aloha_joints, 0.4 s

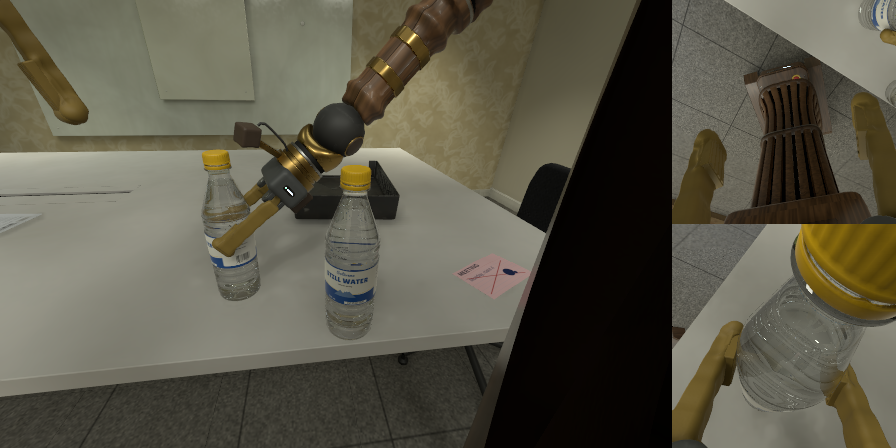R joints 123 56 17 111 41 -15 -139, 469 -250 107, 42 67 -61, 84 -54 0, 61. L joints 114 2 79 83 115 83 -102, 426 -66 275, 0 0 -100, 0 -100 0, 100. Torso joints 366. Camera 144 -73 289, 54 -71 -45, -79 -61 1
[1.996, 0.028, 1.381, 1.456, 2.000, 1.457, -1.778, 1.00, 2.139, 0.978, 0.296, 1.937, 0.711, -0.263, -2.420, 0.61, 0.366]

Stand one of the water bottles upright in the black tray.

[1.996, 0.028, 1.380, 1.458, 2.000, 1.456, -1.777, 1.00, 2.377, 0.903, 0.135, 2.003, 0.727, -0.312, -2.327, 0.57, 0.367]
